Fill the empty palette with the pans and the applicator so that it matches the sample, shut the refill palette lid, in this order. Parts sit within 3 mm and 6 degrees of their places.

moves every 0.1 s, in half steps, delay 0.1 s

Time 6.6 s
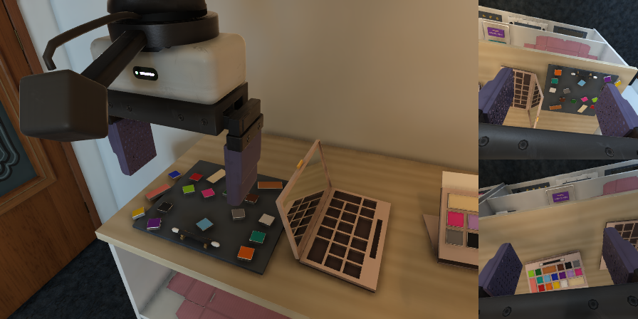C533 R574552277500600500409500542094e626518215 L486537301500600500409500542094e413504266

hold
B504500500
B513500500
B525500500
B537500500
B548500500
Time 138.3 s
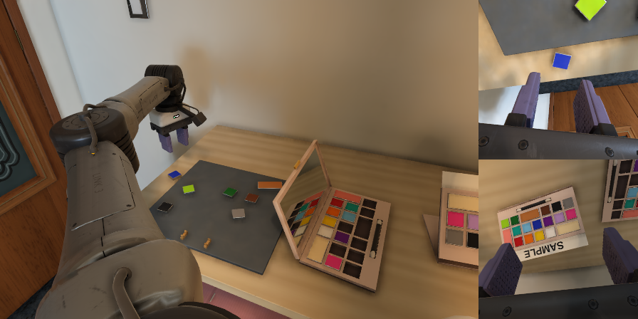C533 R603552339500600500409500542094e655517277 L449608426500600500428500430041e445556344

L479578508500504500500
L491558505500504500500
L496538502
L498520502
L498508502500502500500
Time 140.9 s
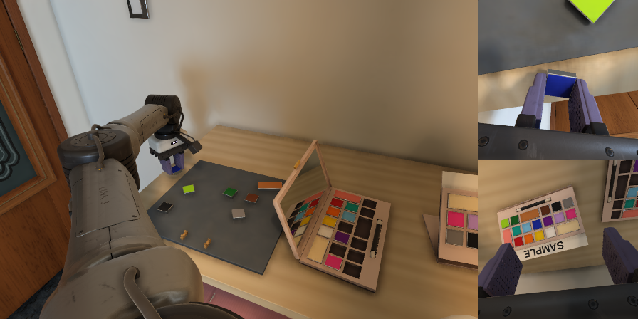C533 R603552339500600500409500542094e655517277 L450617420499600501428500431029e439561340

L541482415500496498500
L545488404498494498500
L547492398498494498500
L547494398498494500500
L547498400498494500500
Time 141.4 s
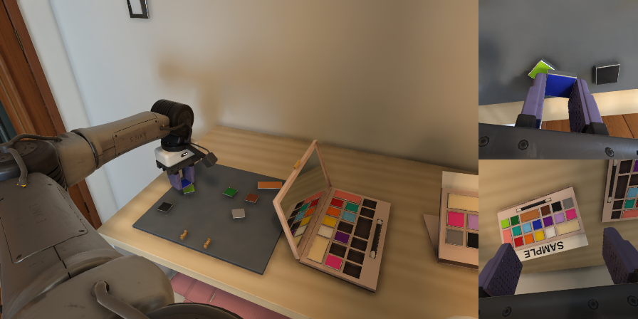C533 R603552339500600500409500542094e655517277 L461614395499600501431500428029e421557325

L547500400498494498500
L549500400500494498500
L551500402500494498500
L555502403498494500500
L558502405498494500500
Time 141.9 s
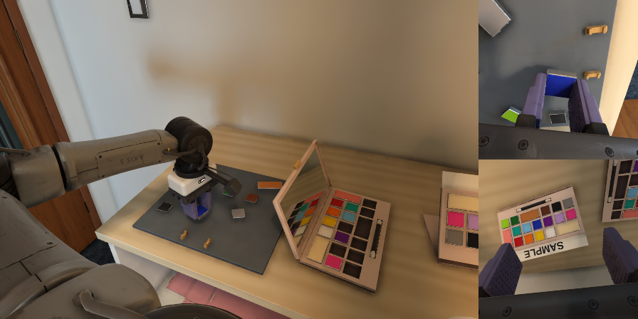C533 R603552339500600500409500542094e655517277 L475614369500600501435500424029e413555316

L562500408
L566500410498496498500
L573502415498494498500e517504522
L576502421500494500500
L582500426500494500500
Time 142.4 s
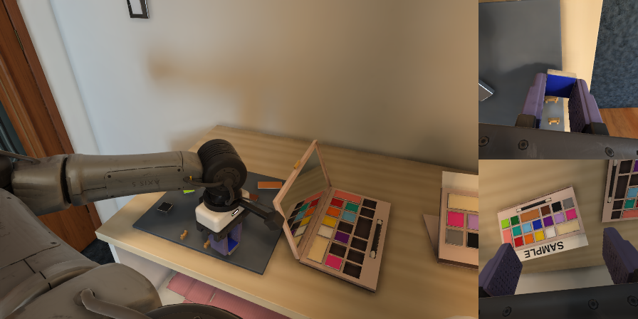C533 R603552339500600500409500542094e655517277 L493613346500600501439500421029e416556320

L587502432498494500500
L594500443498494500500
L599500454500494498500
L604500474500494498500e601526571
L604500496500494500500
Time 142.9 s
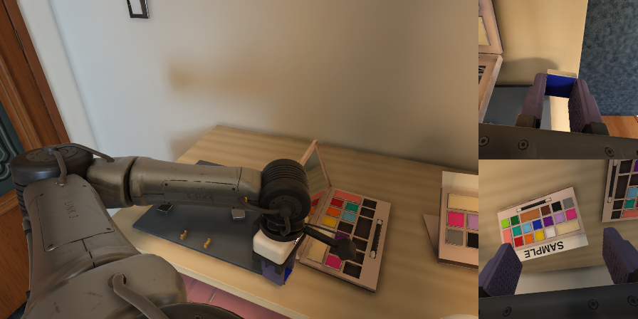C533 R603552339500600500409500542094e655517277 L518614332500600500443500418029e437564338

L600500529500494500500
L591500554
L575500576500496500500
L562500588500494500500
L555504594502494498500
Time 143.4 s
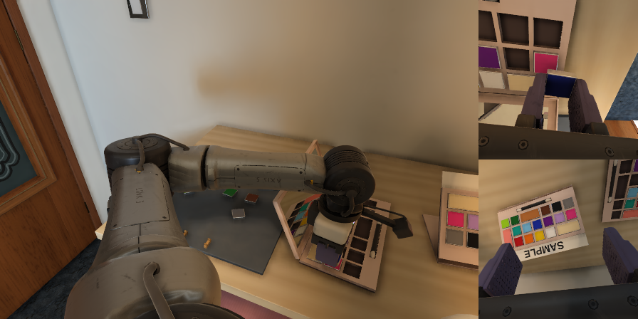C533 R603552339500600500409500542094e655517277 L541614347499600499447499415029e459567348

L553506597502494498500
L546510585e552494514
L538514572502496500500
L526518553
L514520535500498500500
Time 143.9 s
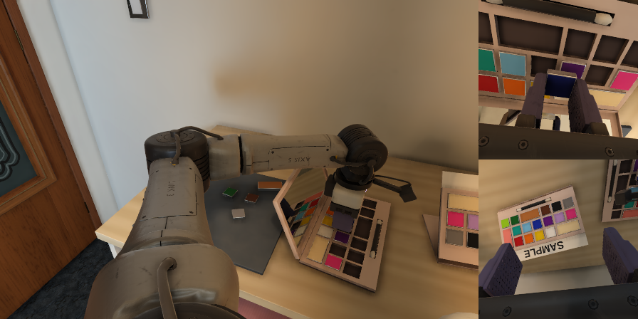C533 R603552339500600500409500542094e655517277 L553617367500600500451500413029e473567351

L504516518
L501510506
hold
L500504500
hold
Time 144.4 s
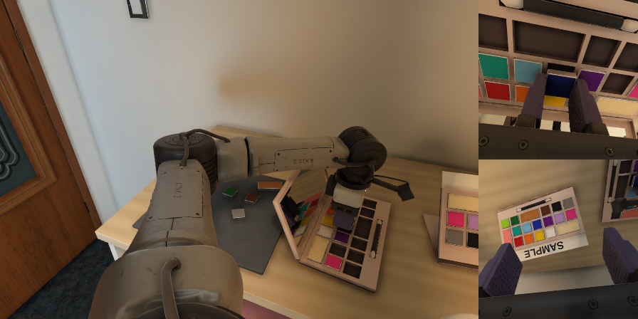C533 R603552339500600500409500542094e655517277 L554620369500600500451500413029e474568351

hold
hold
L498506500
L498512500
L500514500500498500500
L502512500
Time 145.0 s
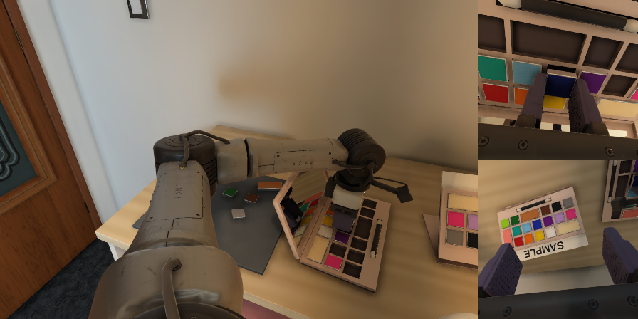C533 R603552339500600500409500542094e655517277 L553621369499600500451500413029e474569351

L500508500
hold
hold
L500500500500500500510
L500500500500500500508
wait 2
